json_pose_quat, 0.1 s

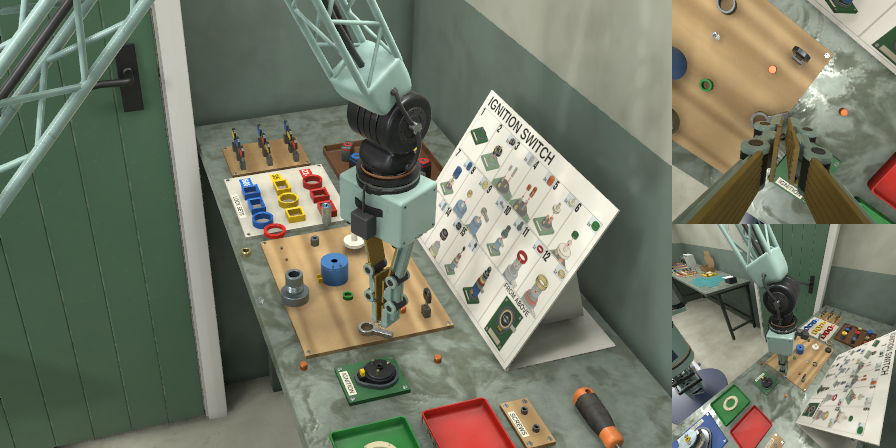R 713 346 63, 1 2 -100, 49 -87 -1, 7. Base. Camera 348 -676 938, 23 80 -55, 96 -28 -2
{"arm": {"position": [0.713, 0.346, 0.063], "rotation": [0.008, -0.968, -0.252, -0.006], "gripper": 0.007}, "base": [0.000, 0.000, 0.000]}

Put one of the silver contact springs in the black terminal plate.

{"arm": {"position": [0.706, 0.301, 0.062], "rotation": [0.000, -0.991, -0.136, -0.002], "gripper": 0.004}}
